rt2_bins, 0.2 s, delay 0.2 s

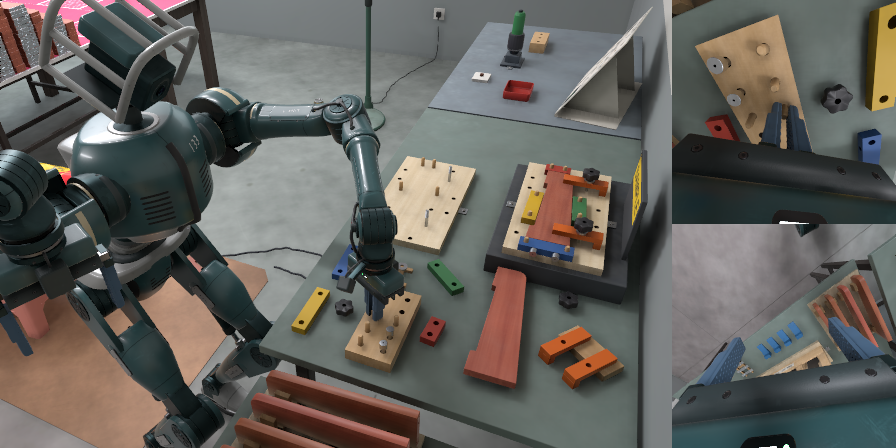R 350 -377 1087, 1 0 -100, 26 97 1, 110. L 547 65 824, 0 0 -100, -94 34 0, 9. Base. Camera 926 -588 1605, -46 65 -60, 83 56 -3

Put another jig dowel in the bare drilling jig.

0 128 128 128 128 128 128 0 126 143 149 128 128 128 255 128 128 128
